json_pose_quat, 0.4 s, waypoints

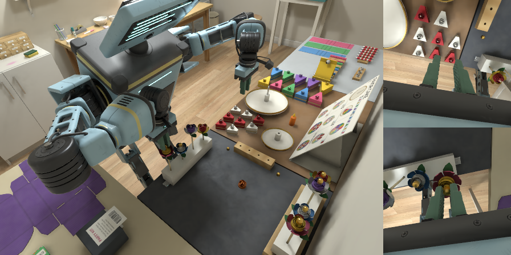R 293 -121 208, 0 0 -100, 0 -100 0, 13. L 376 292 249, 0 1 -100, 0 -100 -1, 24. Base. Camera 763 -462 819, -50 53 -68, 76 64 -7
{"right": {"position": [0.293, -0.121, 0.208], "rotation": [0.000, -1.000, 0.000, -0.002], "gripper": 0.013}, "left": {"position": [0.376, 0.292, 0.249], "rotation": [0.005, -1.000, 0.002, 0.002], "gripper": 0.024}, "base": [0.000, 0.000, 0.000]}

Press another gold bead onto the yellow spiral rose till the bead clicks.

{"right": {"position": [0.293, -0.121, 0.205], "gripper": 0.000}}
